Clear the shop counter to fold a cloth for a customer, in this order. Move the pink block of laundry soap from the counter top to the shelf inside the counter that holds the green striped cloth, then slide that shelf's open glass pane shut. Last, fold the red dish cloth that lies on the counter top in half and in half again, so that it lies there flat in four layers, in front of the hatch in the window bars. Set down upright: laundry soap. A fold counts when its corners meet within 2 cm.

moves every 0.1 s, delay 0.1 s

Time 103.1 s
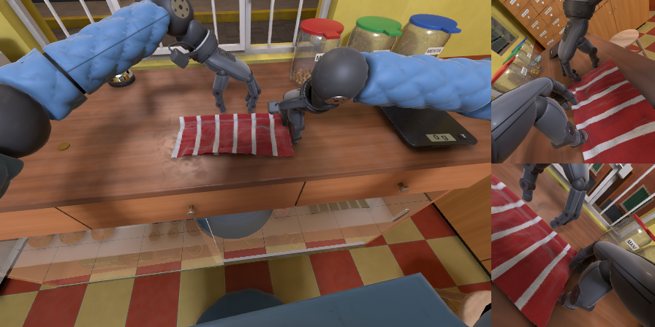C551 R528582343508600503490498599056t518512624i527583625m506585625r484585621e605540306 L494574356500600500401500485052t517488624i527419625m506419625r484418621e423538296

R501503500499501499500t499485499i501515499
R501503500499502499500t499487499i501508499
R501503500
R500503499501501500500t499500500i500500501m500499500r500497500
R501503499501501500500t500509501i500494501m500498500
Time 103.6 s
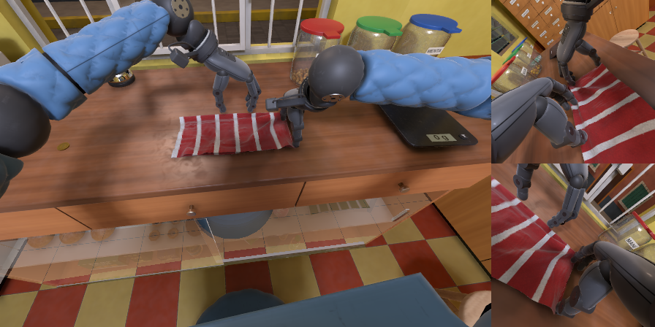C551 R529582344508600503493498600078t517500623i528597625m506590625r484589621e605540306 L494574356500600500401500485052t517488624i527419625m506419625r484418621e423538296

R501504499t501518500i499489501m500496500
Rt501526499i499485500m500494499
Rt501521499i499489500
Ri499492500m500495500r500495500
Rt501505499i500493499m500494500r501491500
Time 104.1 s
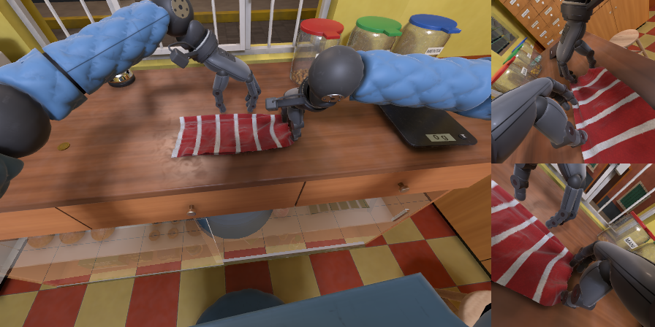C551 R529582344508600503493497600047t516521623i527586625m506583624r484586621e605540306 L494575356500600500401500485052t517488624i527419625m506419625r484418621e424538296

Rt501501500m500494500r501491500
Rt501499500i500495500r501493500
Ri500497500m500497500r500495500
Rr500496500
Rt500498500i500498500r500498500
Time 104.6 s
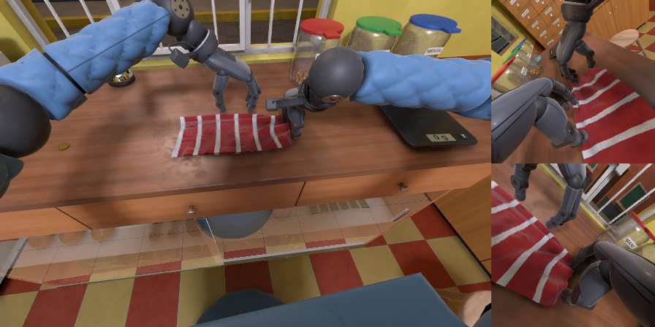C551 R529582344508600504493497600041t517522622i527581624m506576624r485574621e605540306 L494575356500600500401500485052t517488624i527419625m506419625r484418621e424538296

Rt500493502i500501501m500504501r500504500
R500503497t500485502i501507501m500511501r499513501
R500502497t500481501i501511500m500515500r499515500
Rt501481500i501510500r499513500
Rt501483499i501507499
R500502497t501487498i500504499m500502500
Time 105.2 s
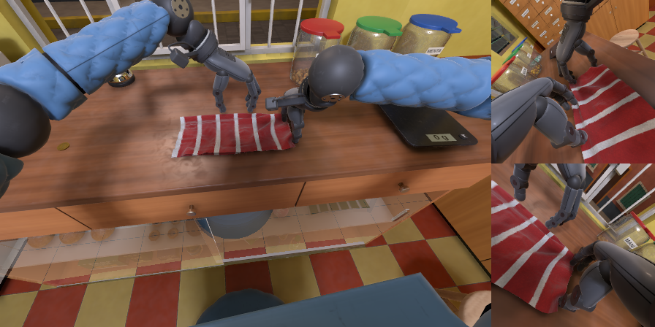C551 R529582344508600503493498600070t516505624i528591625m506591624r484590621e605540306 L494575356500600500401500485052t517488624i527419625m506419625r484418621e423538296

Rt501491499
R500503498i500502500
Rt501499500
R500502498t501500500i500501500
Rt501505501i500496501m500499500r500495500
Rt500510502i499493501m500497500r501494500
